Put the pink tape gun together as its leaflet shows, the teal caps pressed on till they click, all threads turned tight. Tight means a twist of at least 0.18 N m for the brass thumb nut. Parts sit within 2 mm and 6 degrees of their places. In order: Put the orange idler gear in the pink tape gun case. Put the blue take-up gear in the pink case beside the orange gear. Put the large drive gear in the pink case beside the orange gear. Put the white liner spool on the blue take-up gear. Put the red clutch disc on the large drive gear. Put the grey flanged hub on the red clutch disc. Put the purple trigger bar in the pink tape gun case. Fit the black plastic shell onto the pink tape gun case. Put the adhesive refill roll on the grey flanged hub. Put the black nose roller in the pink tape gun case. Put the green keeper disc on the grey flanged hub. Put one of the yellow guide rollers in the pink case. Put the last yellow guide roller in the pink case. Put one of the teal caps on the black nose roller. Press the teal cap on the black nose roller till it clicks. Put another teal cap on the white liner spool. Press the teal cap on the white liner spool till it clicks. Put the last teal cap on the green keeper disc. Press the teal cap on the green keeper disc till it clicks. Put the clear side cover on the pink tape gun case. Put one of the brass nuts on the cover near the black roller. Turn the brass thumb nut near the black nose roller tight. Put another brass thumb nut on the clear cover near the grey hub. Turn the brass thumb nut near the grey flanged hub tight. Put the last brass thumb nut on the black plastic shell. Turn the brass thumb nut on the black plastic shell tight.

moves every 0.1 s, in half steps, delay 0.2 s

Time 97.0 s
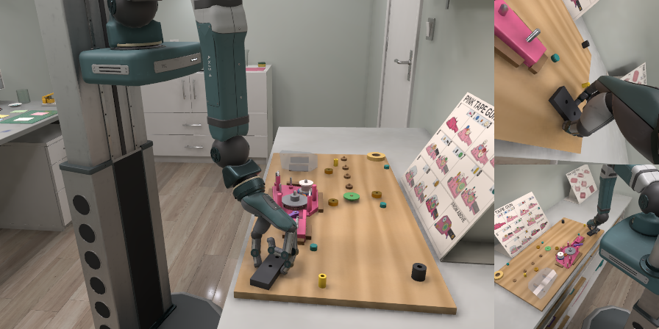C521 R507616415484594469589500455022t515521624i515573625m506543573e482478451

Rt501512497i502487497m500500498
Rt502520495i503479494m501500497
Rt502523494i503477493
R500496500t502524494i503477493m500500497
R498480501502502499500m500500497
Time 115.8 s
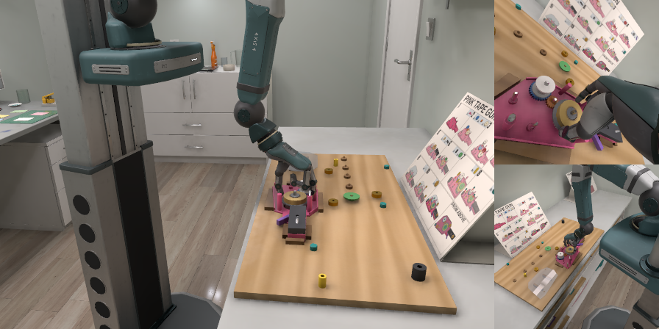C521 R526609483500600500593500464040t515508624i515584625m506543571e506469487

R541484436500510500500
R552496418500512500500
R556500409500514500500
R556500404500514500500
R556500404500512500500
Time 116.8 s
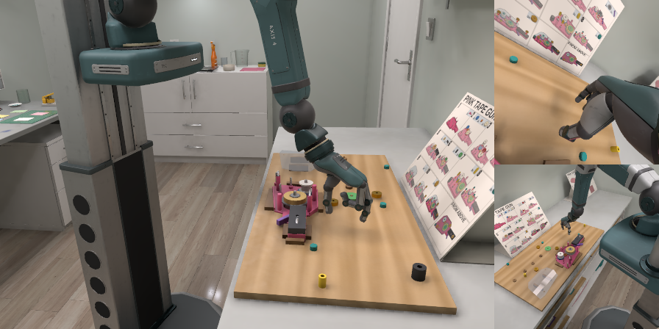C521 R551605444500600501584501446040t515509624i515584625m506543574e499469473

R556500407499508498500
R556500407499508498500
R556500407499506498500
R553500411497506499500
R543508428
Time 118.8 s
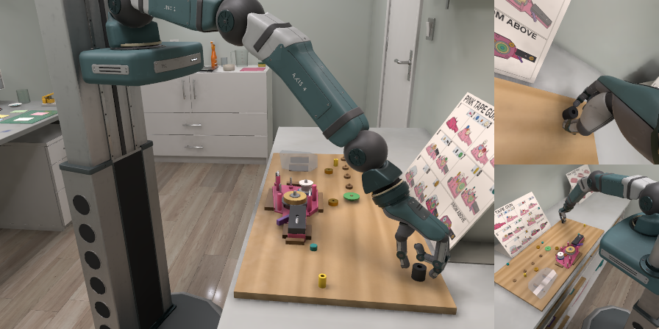C521 R575614407500600500578500438021t515521624i515571625m506543574e496505464

Rt499499500i499502500m500500501
Rt500499500
hold
hold
R501500502
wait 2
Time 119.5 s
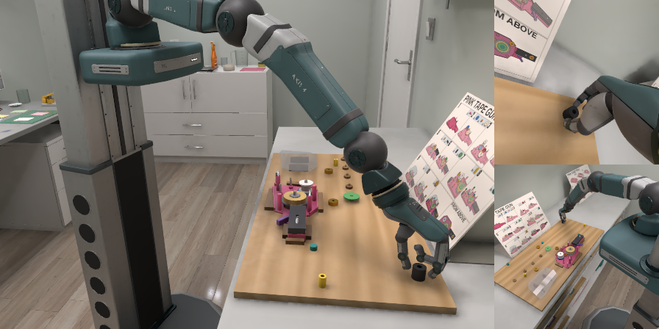C521 R575614406500600500578500438017t515524624i515569625m506543575e496506464

hold
Rt500504500i500496500
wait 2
Rt500503500i500496500
Rt500503500i500496500
Ri500496500
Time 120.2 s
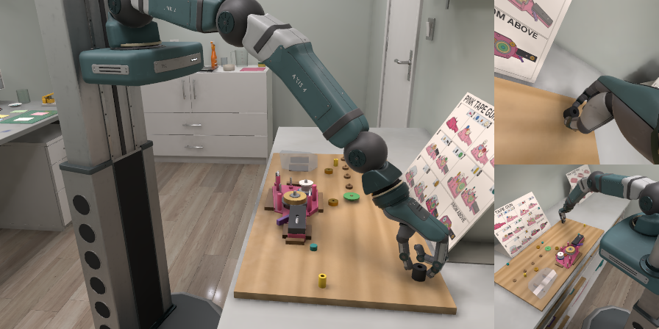C521 R575614407500600500578500438012t515528624i515566625m506543575e496506464

Rm500500499
Rt500508498i501492498m500500497
Rt501514496i503487495
Rt501515495i503486495m500500497
R497490504t501516495i502485495m500500497
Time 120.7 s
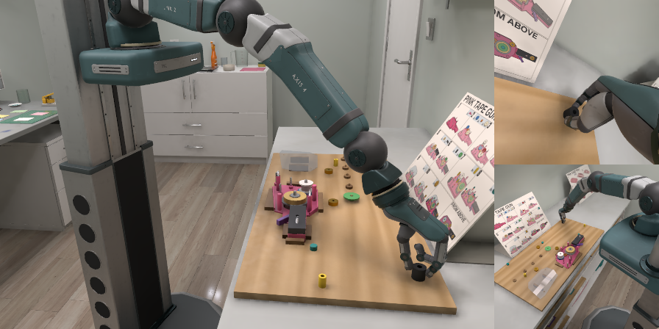C521 R575614407500600500578500438009t516529624i515563625m507543573e496506464

R493474512m500500497
R481468535500498500500t501515496m500500497
R467472565500494500500m500500497
R456476585500492500500
R453478591500492500500m500500497
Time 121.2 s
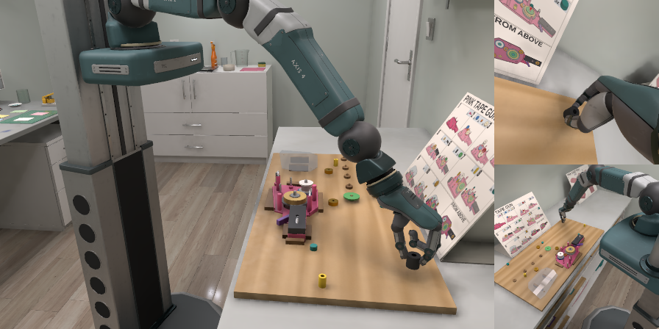C521 R572609412500600500579500439008t516531624i515563625m507544569e497497464

R452480594501492502500
R452480594501492502500m500500497
R452480594501490502500
R452480594501490502500
R452480596503490501500m500501499
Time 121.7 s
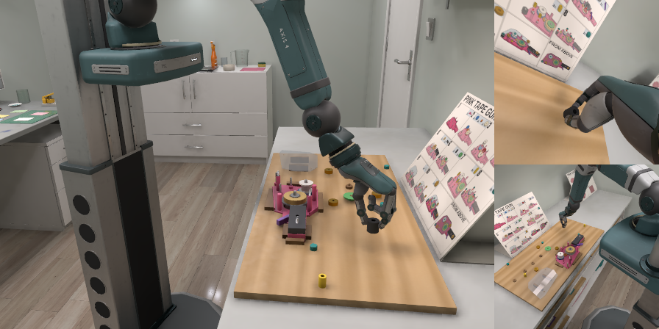C521 R559603436501600499584499445008t516531624i515563625m507544565e499474470

R452480596503490501500
R454480595501488502500
R454480595501486502500
R454482595501486502500
R452482596500486500500
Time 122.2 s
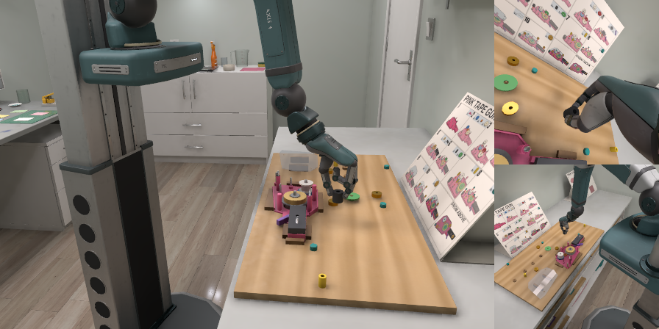C521 R546598460500600500589500454008t516531624i515563625m507545563e499461479

R452480596500484500500
R452480596501482502500
R454480595501482502500
R452482596503480501500
R452486596502480499500
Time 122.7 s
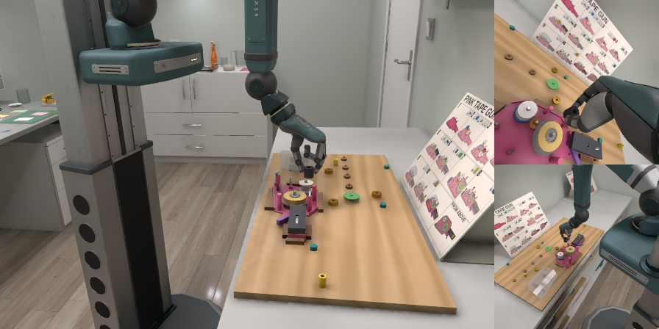C521 R533592484500600499595500468008t516531624i515563625m507545563e500452491

R452494598500476500500
R454510595500476500500
R457532587501476502500
R467548566501482502500
R483552539502490499500
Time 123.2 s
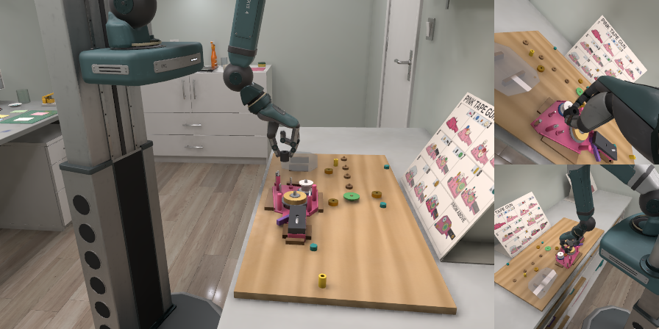C521 R520592508501600499599499488008t516531624i515563625m507545563e502451505

R493542519502496499500
R497520508
hold
hold
R500500500
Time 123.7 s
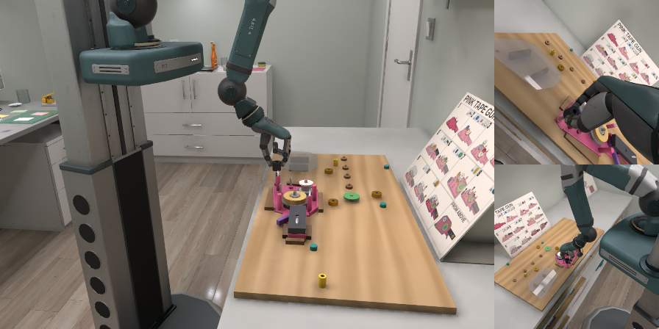C521 R517601516500600500600500495008t516531624i515563625m507545563e509463512

R499502498
R501504497
R501506497
R501508497
R499510498
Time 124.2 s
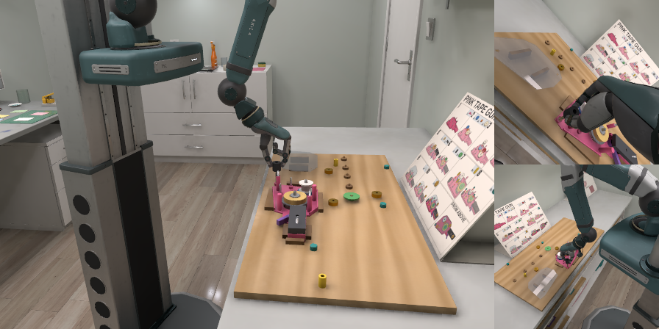C521 R517602516500600500600500494008t516531624i515563625m507545563e509463512

R500514500
R500520500
R500524500
R500528500
R500528500
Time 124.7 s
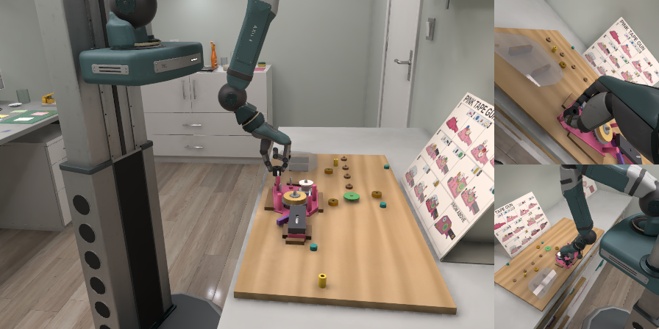C521 R517606515500600500600500494008t516531624i515563625m507545563e511467512

R500522500
hold
hold
hold
Rt500507498i501492498
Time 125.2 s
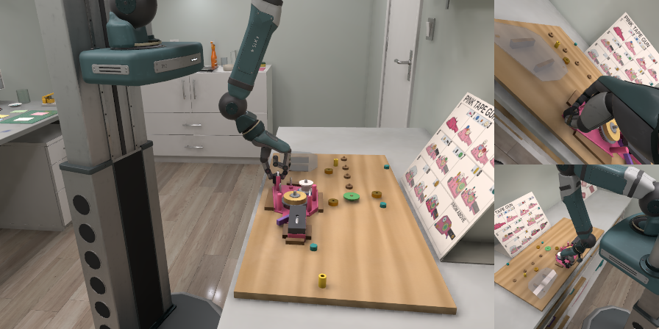C521 R517611515500600500600500494008t516531624i515563625m507545563e513473512

Rt500499500i500499500
Rt500498500i500502500
Rt500497500i500503500
hold
hold
Rt500499500i500501500m500499504
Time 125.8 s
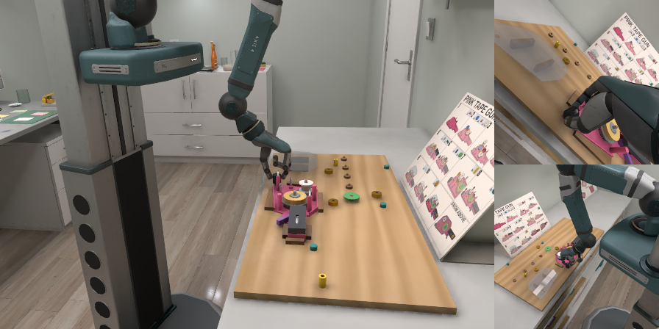C521 R517611515500600500600500494013t516528624i515565625m507545563e512473512

Rt500499500i500501500m500500506
R499494498i500501500m500500506
R499480498i500501500m500500504
R505468497500502500500
R514458493m499500502
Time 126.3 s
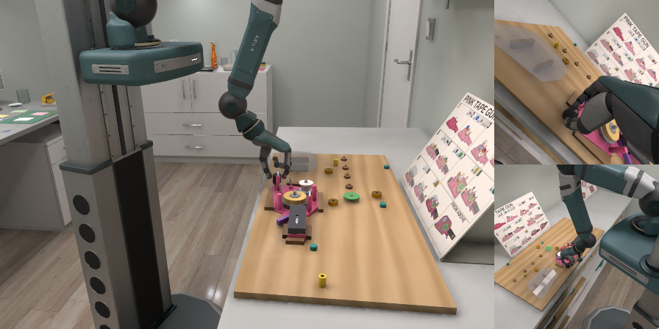C521 R517610515500600500600500494014t515526624i515567625m507544569e512473512

R533450482500504500500m499500502
R558444468500508500500
R566452462500510500500m500500502
R557472466m500500502
R537488480500504500500m500500502
